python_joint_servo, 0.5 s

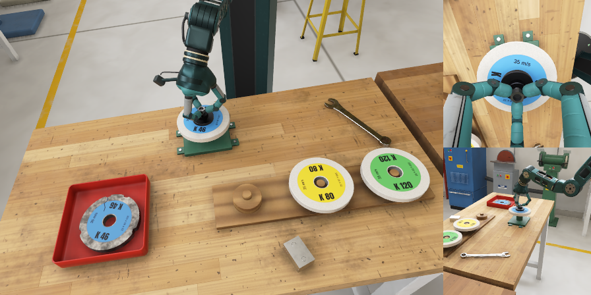R joints -19 24 83 -16 -70 -156, 559 134 110, 0 0 -100, -100 8 0, 20, tips 0 -18 136, 16 9 136, -16 9 136. Torso joints 842. Base. Camera 1069 480 697, -55 -32 -77, -41 91 -9
arm.servo_j([-0.330, 0.422, 1.443, -0.277, -1.225, -2.723])
arm.gripper.move(0.020)
arm.move_thumb(0.000, -0.018, 0.136)
arm.move_index(0.016, 0.009, 0.136)
arm.move_middle(-0.016, 0.009, 0.136)
torso.move(0.842)
base.move(0.000, 0.000, 0.000)

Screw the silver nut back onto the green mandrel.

arm.servo_j([-0.319, 0.414, 1.454, -0.234, -1.206, -2.795])
arm.gripper.move(0.001)
arm.move_thumb(0.000, -0.013, 0.133)
arm.move_index(0.009, 0.005, 0.132)
arm.move_middle(-0.009, 0.005, 0.132)
